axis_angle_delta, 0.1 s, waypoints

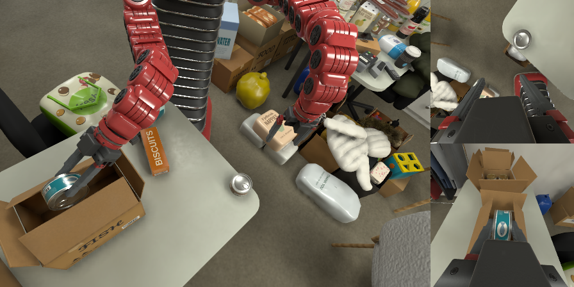R 828 -172 996, 56 -60 -58, -73 -68 0, 40. L 606 375 947, 0 0 -100, 0 -100 0, 80. Camera 1006 83 1531, -52 11 -85, -5 99 16

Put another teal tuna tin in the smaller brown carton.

right position: 0.0 0.0 -1.0; rotation: 0.04 -0.96 0.28 0.2; gripper: 3.0
left position: -0.1 0.0 0.0; rotation: 0.63 -0.77 0.10 0.1
